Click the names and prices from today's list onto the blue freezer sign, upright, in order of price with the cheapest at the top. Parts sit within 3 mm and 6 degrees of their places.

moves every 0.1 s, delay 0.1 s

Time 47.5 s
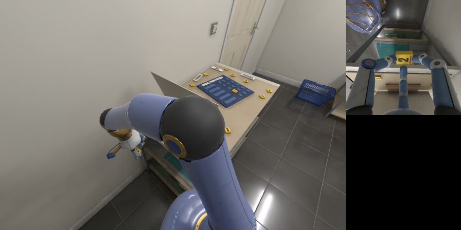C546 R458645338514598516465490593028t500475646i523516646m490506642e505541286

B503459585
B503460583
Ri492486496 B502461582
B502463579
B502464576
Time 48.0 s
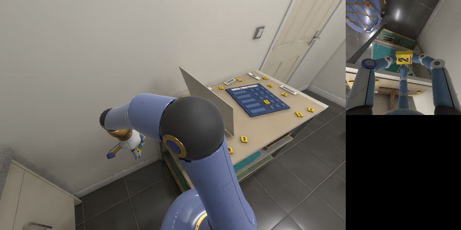C546 R458645338513598516466490593028t500475646i523515646m490506642e505541286

B502466572
B502468567
B502471561
Ri489488494 B501473557
B500476551
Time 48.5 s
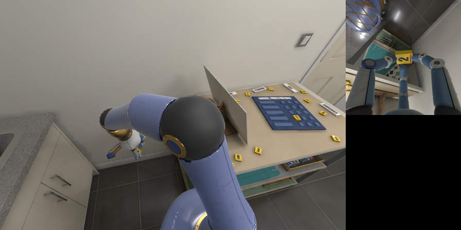C546 R458645338513598516465490593028t500475646i525514647m490506642e505541286

R500500500 B500479544
B501482538
B501485531
B500489523
B500493515
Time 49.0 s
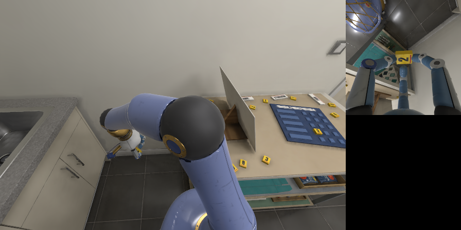C546 R458645338513598516466490593028t500475646i524515647m490506642e505541286

B500496508
B501493503
B505482500
B509469499
B511461499
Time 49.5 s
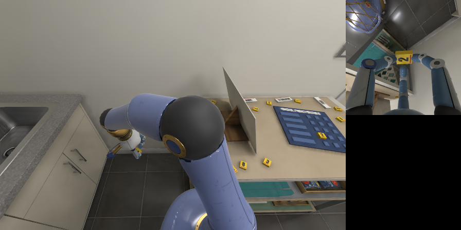C545 R459645338514598516465490593028t500475646i524515647m490506642e506541286

B510464500
B507475500
hold
hold
hold
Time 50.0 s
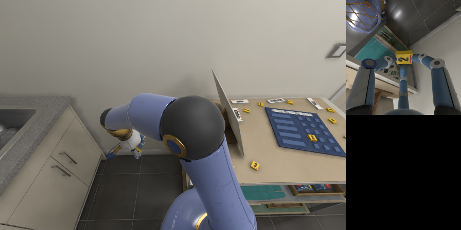C546 R458645338513598516466490593028t500475646i524515647m490506642e505541285

hold
R514490503
R528479506500501500500
R540469510500502501500
R546464513500503500500
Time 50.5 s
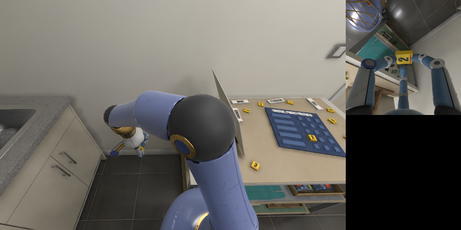C546 R464641339513598516466490593028t500475646i524515647m490506642e510539284

R548461513500504499500
R548459513500505499500
R547459513500505500500
R547458513500505499500t500509497i489489494
R547458513499506499500
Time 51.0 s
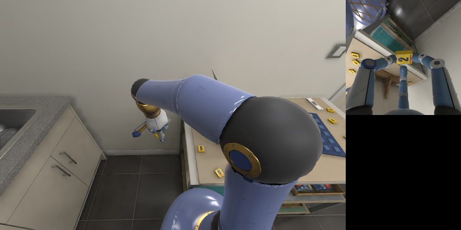C546 R488621346513598515473489596028t500475646i524515647m490506642e525533274

R548458513499506499500
R548459514500506499500
R549460513500506499500
R550463514500506499500
R552464514500507499500
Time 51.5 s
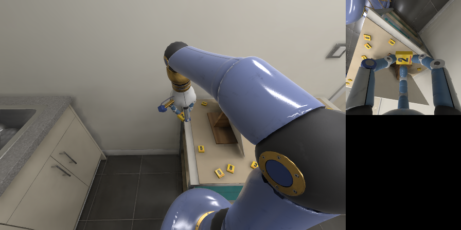C546 R513599352514598513482489598028t500475647i523515646m490506642e533531268

R553467514500507499500i491488496
R555471515500506499500
R557476517500506499500
R558481517500507498500
R559487517500507498500
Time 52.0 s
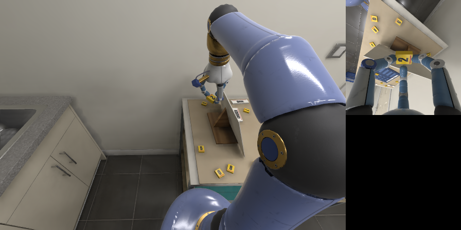C546 R541583360515598511494490599028t500475647i523515646m490506642e534532272

R560494517500507499500
R561501517500507499500
R561507517500506499500
R559514517501506499500
R557520517501506499500i492487495
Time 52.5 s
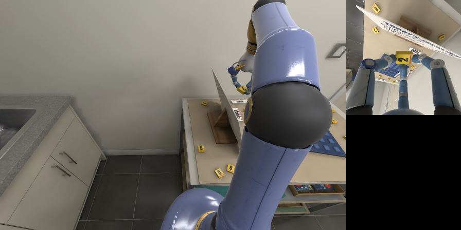C546 R573581369517598508506491599028t500475647i523515646m490506642e537536288

R555527516501506499500
R552532516500506499500
R549537515500506499500
R546542514501506499500
R541546512501506499500
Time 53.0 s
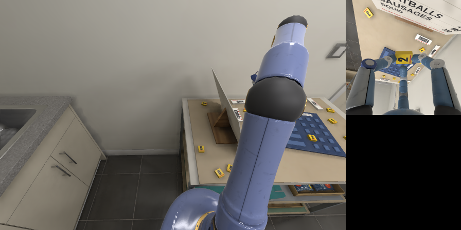C546 R602595377518598506517491598028t500475647i523515646m490506642e547545305

R537550511501505499500e515521523
R532554511501505499500
R527557510501505499500
R523559508501505500500
R518560507501505500500
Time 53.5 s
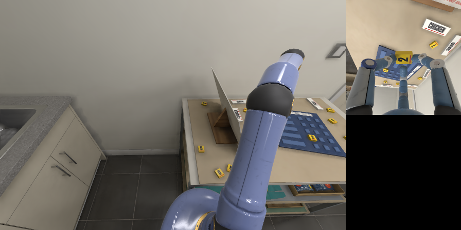C546 R621622382519598504527491596028t500475647i523515646m490506642e557556317

R514562506501504499500
R509563505501504499500
R505556503501504500500
R502546502501503500500
R500532501
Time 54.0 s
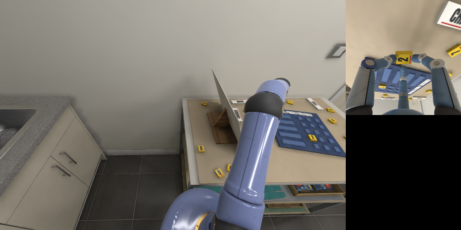C546 R628654384519598503535491593028t500475647i523515646m490506642e563569325

R499519501
R499508500
R499503500
hold
R500500500
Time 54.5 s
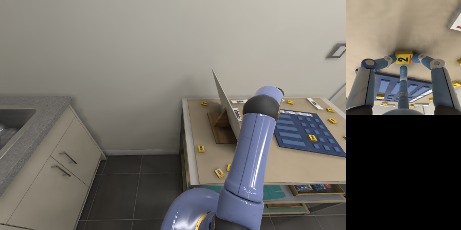C546 R628663384519598503536490593028t500475647i523515646m490506642e564572327

hold
hold
R500501500
R500502500
R500503500
R500500500
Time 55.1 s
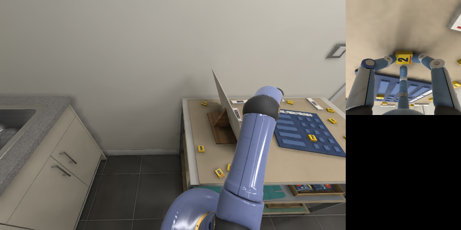C546 R628664385519598503536490593028t500475647i523515646m490506642e564573327

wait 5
Rt500506498i494493497
Rt500501500i499499500
Rt500499500i501500500m499500500
Rt500498500i501500500m498501500
Rt500498500i502500500
Rt500497500i502501500m497502501
Rt500492500i507503500m488507503
Rt500490500i507503500m485509504
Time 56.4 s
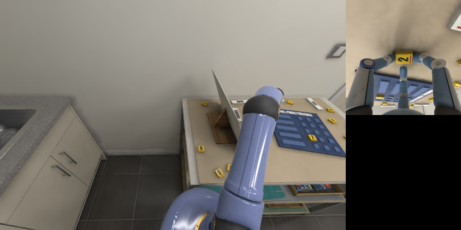C546 R628664385519598503536490593033t500472647i526517647m488507642e564573327

Rt500490500i505501500m486508503
Rt500492500m491505502
R500497499i499499500
R500490499m497502501
R499481500500502500500t500503501i496497500m501499501
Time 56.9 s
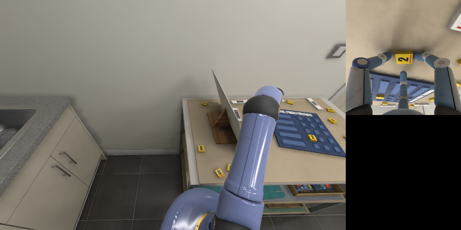C546 R628663384519598503536490593057t500461646i532519647m471517646e564572327

R499475500501505500500t500504500
R494471500501509501500t500505500m502499500
R485469500502513502500
R479473500502514503500t500504499i495497498m505497498
R479482500502511502500t500501500i499500500m500500499
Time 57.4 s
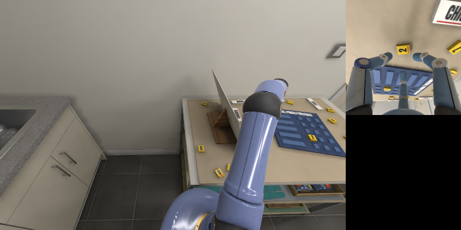C546 R625650384519598503547489588051t500465647i528516647m472516647e560567325

R484491499501507501500t500501500i498499500m501499500
Rt500502501i502501501m498501501
R498499500t500502500
hold
Ri501501500
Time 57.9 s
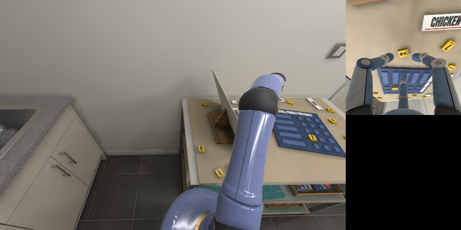C546 R619645384517598503557488581047t500468647i527515647m473516647e556563323

B500499500
B500493500
B500483501
B500473501
B501464501
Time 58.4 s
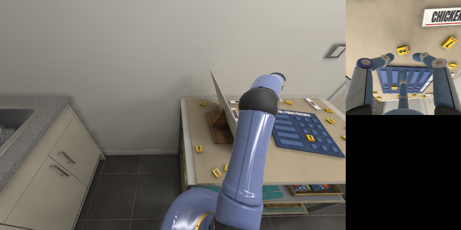C546 R619645384517598503557488582048t500468646i528516647m473516647e555563323

B501456501
B501450501
B501446502
B501444502
B500443502
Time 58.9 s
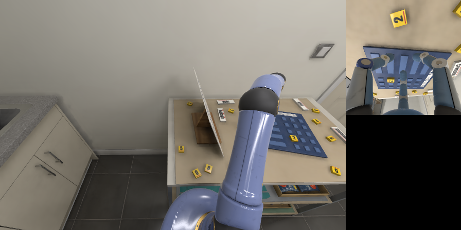C546 R619645384517598503557488582048t500468646i528516647m473516647e553563323

B500445501
B501449501
B501455501
B501463501
B500471501
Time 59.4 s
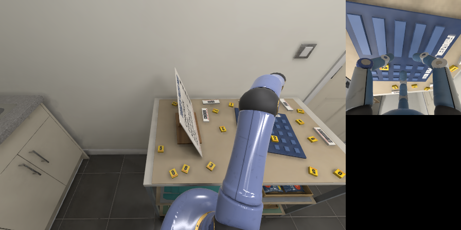C546 R619645384517599502557488582048t500468646i528516647m473516647e554563323

B500481501
hold
hold
hold
hold
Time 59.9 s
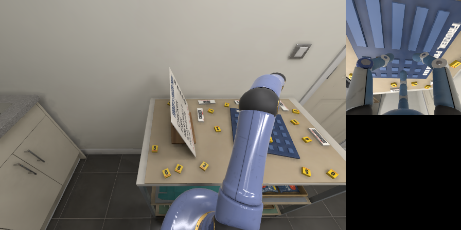C546 R619645384517599503557488582048t500468646i528516647m473516647e556563323

hold
hold
R484501499501508501500
R466503499503518503500
R450502499504529505500
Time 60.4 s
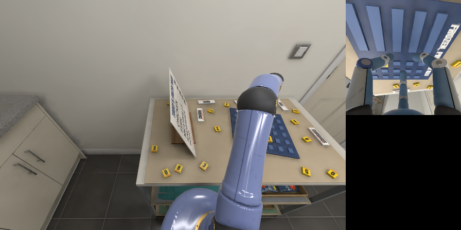C546 R614646384516599502563488577048t500468646i528516647m473516647e554562323

R442501499504537506500
R438501499504543507500
R437502499503546507500
R439504499502546507500
R440510499501544507500
